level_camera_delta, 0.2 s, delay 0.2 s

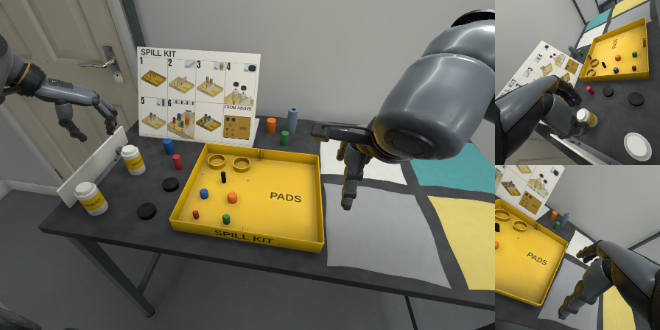R 180 308 295, 0 100 0, 30 0 96, 96, tips 17 -13 122, 29 106 124, 6 107 125, -18 107 121. L -364 331 466, 1 100 0, -83 1 -55, 42, tips 17 -18 123, 26 -76 124, 6 -78 124, -15 -79 121. Base. Head 17 43. Camera 522, 0 69 73, 100 0 0

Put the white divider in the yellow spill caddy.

R500500500 L470527520501530501504t500502500i500498500m500499500r500500500
